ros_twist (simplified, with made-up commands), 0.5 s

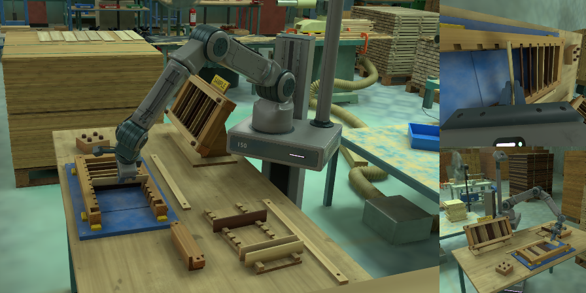R 543 -318 100, -36 -45 -82, -58 -58 58, 6. Base. Camera 1730 534 754, -86 -38 -35, -42 91 4

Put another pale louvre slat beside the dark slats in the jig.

twist: {linear: {x: -0.016, y: -0.011, z: -0.027}, angular: {x: 0.00, y: -0.02, z: 0.00}}
gripper: {position: 0.000}
cmd_vel: {linear: {x: 0.000, y: 0.000}, angular: {z: 0.000}}
